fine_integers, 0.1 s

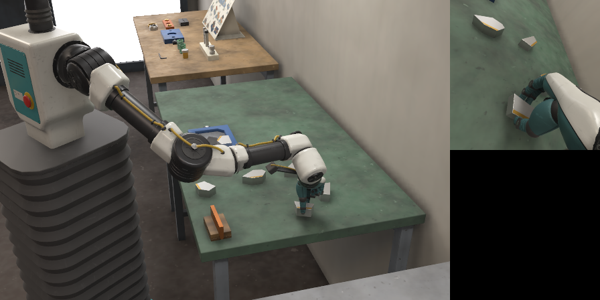R 406 -573 41, 0 0 -100, 86 52 0, 27, tips 15 25 124, 24 68 126, 6 67 126, -10 40 61, -21 40 55. Base. Camera -645 -1287 918, 63 61 -48, 69 -73 -3
40555,-57282,4078,-15423,-27303,-12,2746,1524,2513,12443,2365,6812,12552,629,6707,12573,-968,3992,6142,-2078,4008,5549,0,0,0

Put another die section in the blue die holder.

40588,-57240,6141,-15429,-27314,-26,1293,1713,4572,11843,2249,5729,12256,598,5611,12173,-970,3992,5887,-2077,3978,5414,3,16,1
